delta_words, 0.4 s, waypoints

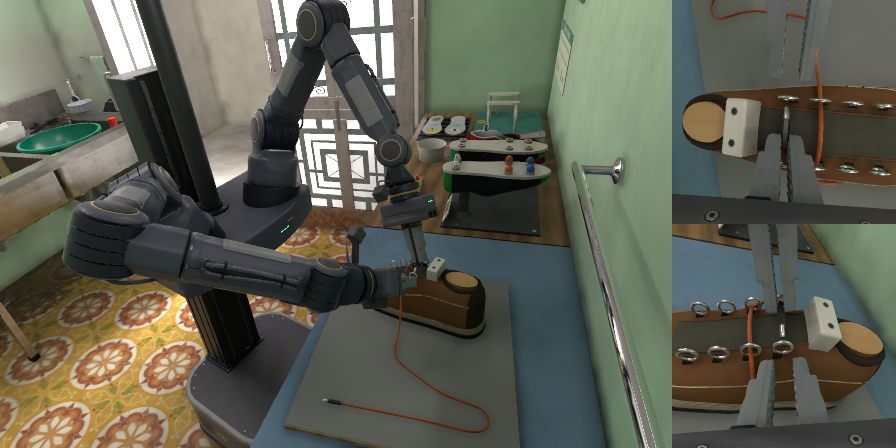R 79 545 629, 67 51 54, 74 -44 -51, 14. L 116 531 693, 15 85 -51, -74 43 51, 5. Base. Camera 672, -6 53 85, 99 11 0

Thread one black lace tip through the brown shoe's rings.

R right 1 away 3 tipaway 0 L away 2 tipaway 0 close 5 B499499500
